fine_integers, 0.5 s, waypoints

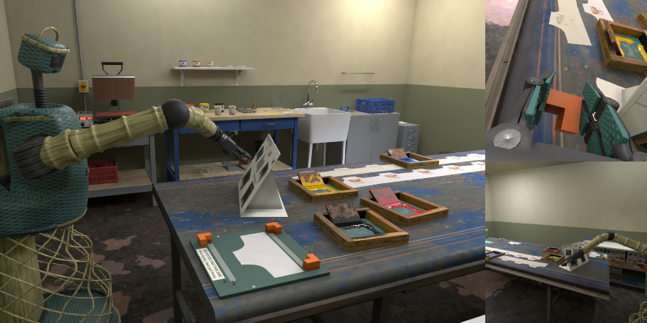R 954 161 119, 77 -9 -63, -11 -99 1, 43. Base. Camera 472 -1653 597, 24 94 -26, 97 -25 1
95423,16122,11949,27810,-1506,13331,4319,0,0,0

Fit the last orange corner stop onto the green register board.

80428,7754,14574,25850,-6131,12351,3339,-6,0,-10
